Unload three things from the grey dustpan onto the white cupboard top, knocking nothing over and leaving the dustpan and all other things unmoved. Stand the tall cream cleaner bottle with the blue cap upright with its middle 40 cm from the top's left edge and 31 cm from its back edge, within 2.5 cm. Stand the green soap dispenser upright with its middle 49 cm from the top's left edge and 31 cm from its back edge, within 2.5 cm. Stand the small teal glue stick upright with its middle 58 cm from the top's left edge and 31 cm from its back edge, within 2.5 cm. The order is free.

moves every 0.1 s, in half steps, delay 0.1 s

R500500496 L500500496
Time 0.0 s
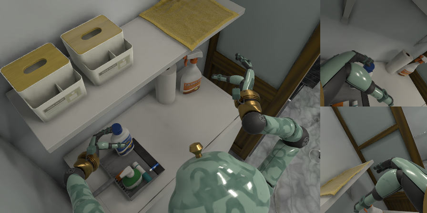C556 R547636377441521578576483563081t513490603i518589604m503590605e598666333 L461683343580535549560468426081t513510603i518411604m503411605e468639263

L490504498498496504500
L463520498492484516500
L427534496485466533500
L406534493480458542500e518502517
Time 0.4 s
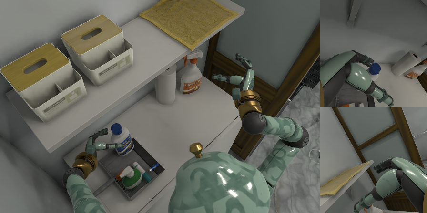C556 R547636376441521578576483563081t513490603i518589604m503590605e598666333 L455686343572544554568471433081t513510603i518411604m503411605e469639264

L419520488486466535500
L456508490493480519500
hold
hold
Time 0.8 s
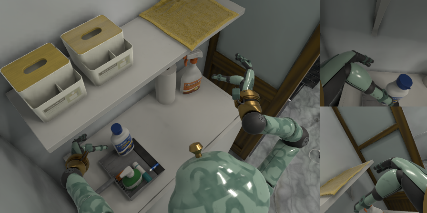C556 R547636376441521578576483563081t513490603i518589604m503590605e598666333 L440691342549562562585481451081t513510603i518411604m503410605e472639265

hold
R499498497
L500500496
L499500493
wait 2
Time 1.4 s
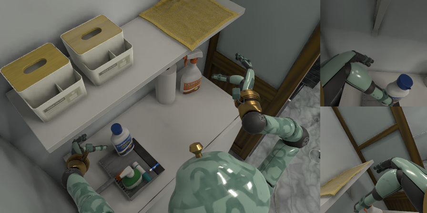C556 R547636377441521578576483563081t513490603i518589604m503590605e598666333 L440691342549562562585481451081t513510603i518411604m503410605e472638265

hold
R492508494501498498500
R483516490499494497500t500501500
R471526486498488495500t500505501i500497501m500498500
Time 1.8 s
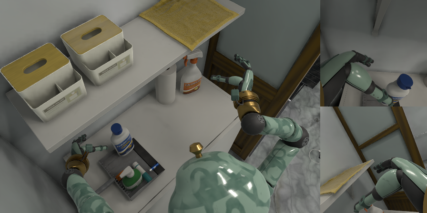C556 R546637376440521577575482564081t513490603i518589604m503590605e598666333 L440690342549562562585481451081t513510603i518411604m503410605e472638265

R459536483497482492500t500502501i500498501
R451544481496474489500
R449546481495470487500i500499500m500498500
R449544481495468487500
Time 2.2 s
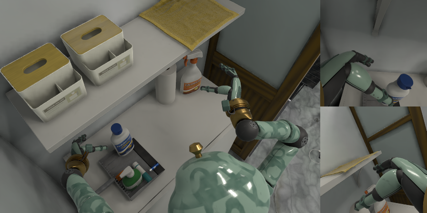C556 R536646373430527566563479575081t513492604i518587605m503588605e598668334 L440691342549562562585481451081t513510603i518411604m503410605e472638265

R451540481495466487500t500502501m500499500
R453538482494466484500t500501500i500501499m500499500
R452536484494468484500t500502500m500498500
R453536482495468487500t500505501i500502499
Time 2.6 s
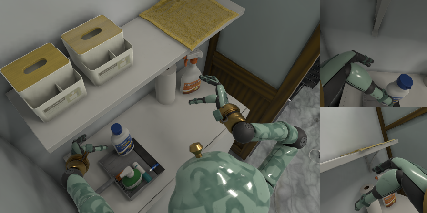C556 R526655369420538546540477589079t513493604i518582606m503586605e599671334 L440691342549562562585481451081t513510603i518411604m503410605e472638265

R456536481495466487500t500502500m500498500
R460538481496466485500t500504501i500502499m500498500
R463542480494468484500t500510502i500497500m500495500
R462544478493468486500t500500501i500503499m500499500
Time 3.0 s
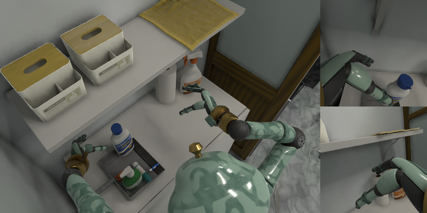C556 R516664365416548524514477596073t513496605i517580607m503584605e599673335 L440691342549562562585481451081t513510603i518411604m503410605e472638265

R463544476495468487500t500504501i500502499m500498500
R463548476495468487500t500495498i500507498m500501500
R462552473495466487500t500499500i500505499m500499500
R460556468496466485500t500507501i500499500m500496500
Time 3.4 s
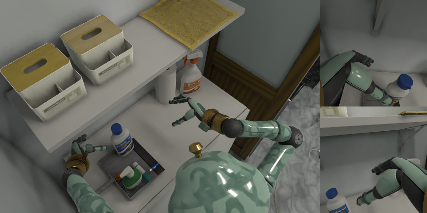C556 R508675360418558501488481598068t513500606i517579607m503582605e598675336 L440691342549562562585481451081t513510603i518411604m503410605e472638265

R459560465496468485500t500498499i500504499m500501500
R456566462493468486500t500504500i500501500m500499500
R454570456493468486500t500494498i501503498m500503500
R451572455495470487500t500499500i500501500m500499500
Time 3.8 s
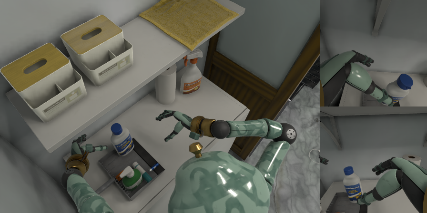C556 R498689352427566479463488592068t513501606i517582606m503581605e595675339 L440691342549562562585481451081t513510603i518411604m503410605e473638265

R449574454497472488500t500495499i500502499m500502500e448504531
R450576456497474488500m500501500
R451572459496474489500
R456562466495478491500
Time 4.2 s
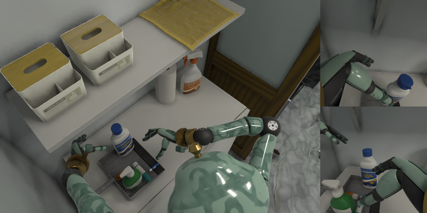C556 R488706342440571463443495582072t513497605i517581607m503582605e584675345 L440691342549562562585481451081t513510603i518411604m503410605e473639265

R463552471497484492500
R474536479500490496500
R485522484499494497500
R494512490
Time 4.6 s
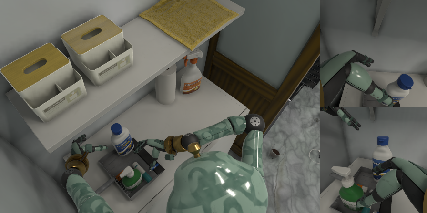C556 R481716337448573455434500575073t513496605i517581607m503582605e574677349 L440691342549562562585481451081t513510603i518411604m503410605e473639265

R498504495500498500500
hold
hold
hold
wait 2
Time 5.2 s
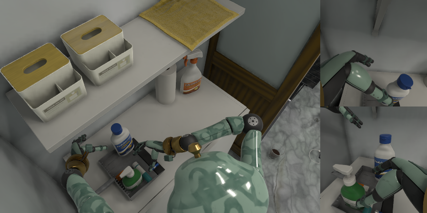C556 R480717336449573454433500574073t513496605i517581607m503582605e572677350 L440691342549562562585481451081t513510603i518411604m503410605e473639265

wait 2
R495506491
R490514489
R484528483500502500500
R476538480t500503500i500503499m500497500
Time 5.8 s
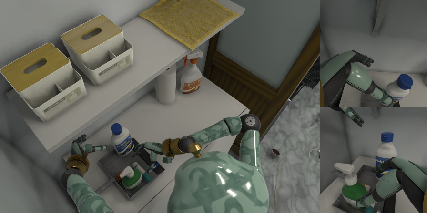C556 R479719335449573454433500575073t513496605i517581607m503582605e571678350 L440690342549562562585481451081t513510603i518411604m503410605e473639265

R472542476i500502499
R471544473t500505500i500498499m500495500
R473538474t500503500i500504499m500499500
R477532478t500509501i500501500m500497500
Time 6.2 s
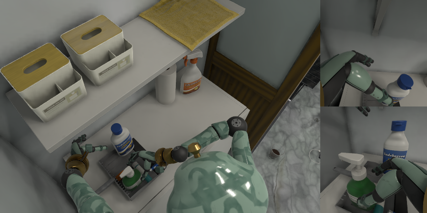C556 R472728330449573455434500575065t513500605i517578607m504579605e562685352 L440691342549562562585481451081t513510603i518411604m503410605e473639265

R485524484t500501500i501502498
R491518487t500503500i501503499m500495500
R495510491i500502498m500495500
R498506495t500502500i500499499m500495500
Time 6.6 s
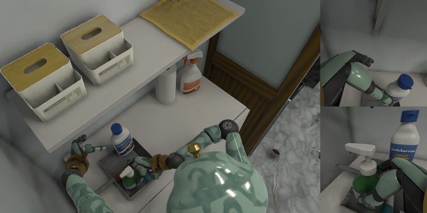C556 R469733327449573455434500575061t513504605i518581606m504575605e556690352 L440691342549562562585481451081t513510603i518411604m503410605e473638265

Rt500503499m500495500e498512499
R501500498t500503500i500496500m500495500
Rt500503500i500495500m500495500
Rt500504500m500495500
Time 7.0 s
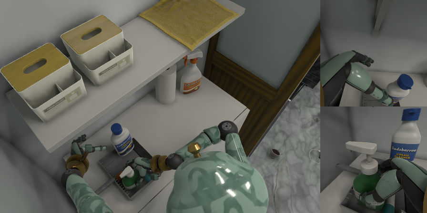C556 R469734327449573455434500575053t513507605i518578605m504569605e556692352 L440691342549562562585481451081t513510603i518411604m503410605e473638265

Ri500496500m500495500
Rt500499500i500495500m500501500
Rm500501500
Ri500495500
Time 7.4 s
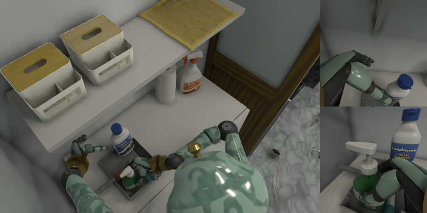C556 R469734327449573455434500575049t513508605i518572605m504568606e556692352 L440691342549562562585481451081t513510603i518411604m503410605e473638265

Ri500495500
Ri500495500
Ri500495500
Ri500499500m500499500
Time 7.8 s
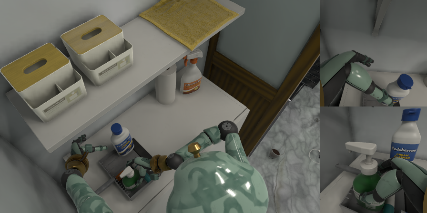C556 R469734327449573455434500575048t513507605i518567605m504568606e556692352 L440691342549562562585481451081t513510603i518411604m503410605e473638265

Rt500510499i500495499m500496499
Rt501519498i500490498m500493498
Rt501524496i500485497m500492498
hold
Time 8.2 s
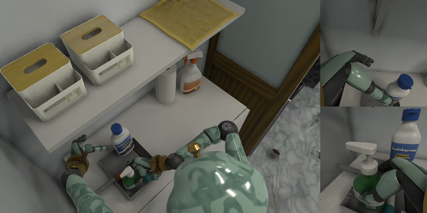C556 R469734327449573455434500575044t513509604i518565605m504566605e556692352 L440691342549562562585481451081t513510603i518411604m503410605e473638265

R501494498t502524496i499484497m500491499
R501484498m500490498
R500474496
R500466496
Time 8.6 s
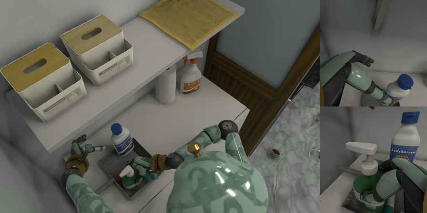C556 R469732327449573455434500575043t512510605i518564605m503566605e556690352 L440691342549562562585481451081t513510603i518411604m503410605e473638265

R502464496
R503464499502502501500
R511470510502504501500
R526480525500508500500
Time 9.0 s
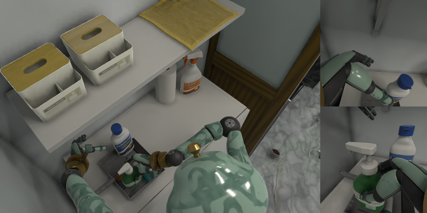C556 R469724327448573456435499576043t513509605i517564605m503566605e556684352 L440691342549562562585481451081t513510603i518411604m503410605e473638265

R539486543500512500500
R551490557500516500500
R559496563500520500500
R562502565500524500500e569512490
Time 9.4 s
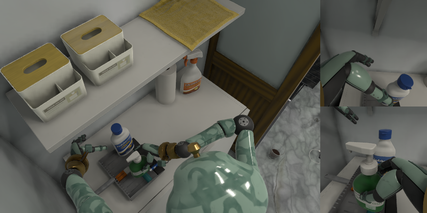C556 R478721338444573461443500582043t513509605i517564605m503565605e567681351 L440691342549561562585481451081t513510603i518411604m503410605e473638265

R563508563500526500500
R562514560500528500500
R566512558500528500500
R569506555500528500500
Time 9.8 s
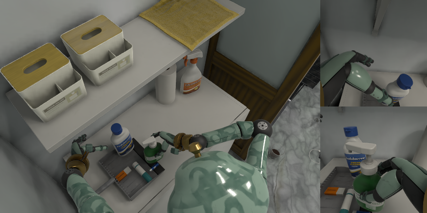C556 R491723352437573473460500592043t513509605i517564605m503565605e582684348 L440690342549562562585481451081t513510603i518411604m503410605e473638265

R570500553501528498500
R571494551501528498500
R572494549500528500500
R572500549500526500500
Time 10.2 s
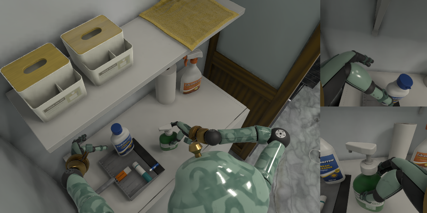C556 R507723365432573487480500598043t513509605i517564605m503565605e595686341 L440690342549562562585481451081t513510603i518411604m503410605e473638265

R573508548500524500500
R573514548501524498500
R566518542501520498500
R556520535500516500500
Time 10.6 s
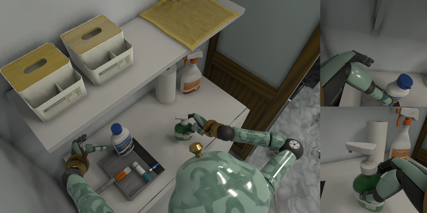C556 R523725377431572499499500600043t513509605i517564605m503565605e605690333 L440690342549562562585481451081t513510603i518411604m503410605e473639265

R543520527500512500500
R524520514503508499500
R511514505
hold
